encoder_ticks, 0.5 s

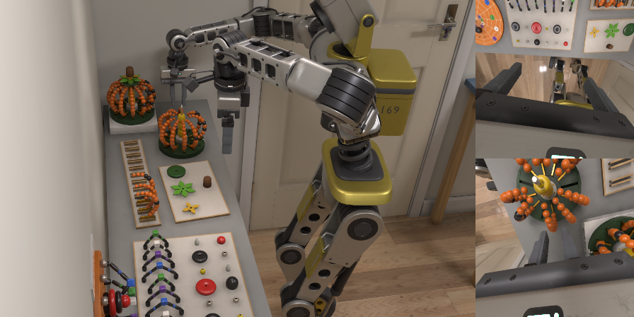R joints 60 58 -67 78 -97 82 -83, 479 -366 122, -2 14 -99, 99 17 0, 23. L joints -22 132 44 119 130 -83 50, 336 224 408, 0 0 -100, 0 -100 0, 110. Torso joints 455. Base. Camera 373 1330 1160, -5 -80 -60, -100 2 5
2729,2702,1281,2932,947,2983,1105,23,1801,3544,2545,3403,3529,1098,2621,110,455,0,0,2048

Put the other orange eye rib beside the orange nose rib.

2809,2643,1306,3026,938,3078,1482,23,1801,3544,2545,3403,3529,1098,2621,110,455,0,0,2048
